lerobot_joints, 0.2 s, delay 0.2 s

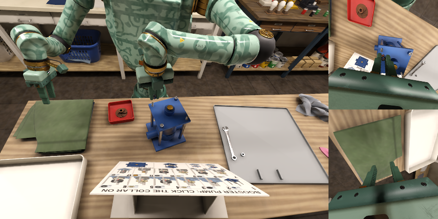R joints 22 35 -9 122 160 141 -134, 445 -316 171, 34 -2 -94, 91 25 32, 38. L joints 91 30 -86 111 126 -115 144, 406 93 238, -1 1 -100, -41 91 1, 12. Torso joints 390. Base. Camera 770 148 660, -59 -2 -81, -14 99 8
{"right_j1.pos": 22.0, "right_j2.pos": 34.7, "right_j3.pos": -8.7, "right_j4.pos": 122.2, "right_j5.pos": 159.6, "right_j6.pos": 141.4, "right_j7.pos": -134.1, "right_grip.pos": 35, "left_j1.pos": 90.7, "left_j2.pos": 29.9, "left_j3.pos": -85.9, "left_j4.pos": 111.3, "left_j5.pos": 125.8, "left_j6.pos": -114.8, "left_j7.pos": 143.6, "left_grip.pos": 11, "t1.pos": 389.5, "forward.pos": 0.0, "left.pos": 0.0, "turn_left.pos": 0.0}

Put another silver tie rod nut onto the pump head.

{"right_j1.pos": 22.1, "right_j2.pos": 34.7, "right_j3.pos": -8.6, "right_j4.pos": 122.2, "right_j5.pos": 159.7, "right_j6.pos": 141.5, "right_j7.pos": -134.1, "right_grip.pos": 35, "left_j1.pos": 89.6, "left_j2.pos": 29.1, "left_j3.pos": -86.1, "left_j4.pos": 110.2, "left_j5.pos": 124.2, "left_j6.pos": -113.7, "left_j7.pos": 144.6, "left_grip.pos": 0, "t1.pos": 389.5, "forward.pos": 0.0, "left.pos": 0.1, "turn_left.pos": 0.0}
